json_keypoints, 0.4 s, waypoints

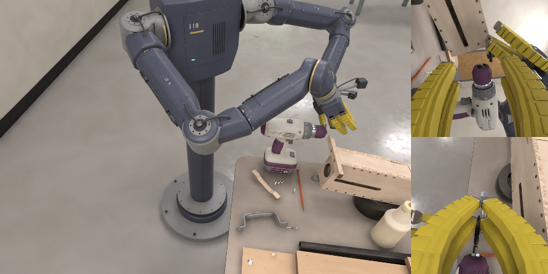R 584 251 224, 35 54 -77, 84 -55 0, 1. L 503 270 196, 81 -58 0, 0 0 100, 57. Camera 989 -453 852, -64 31 -70, 45 89 -1
{"right": {"points": [541.7, 186.8, 315.6, 575.1, 257.2, 223.8, 592.8, 245.6, 223.7]}, "left": {"points": [405.6, 339.5, 195.7, 503.2, 269.9, 234.5, 503.3, 269.8, 157.4]}}

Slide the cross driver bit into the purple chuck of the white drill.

{"right": {"points": [541.7, 187.1, 311.6, 575.8, 257.0, 219.7, 592.4, 246.0, 219.7]}, "left": {"points": [405.5, 339.7, 195.7, 503.2, 270.0, 234.1, 503.3, 270.0, 157.7]}}
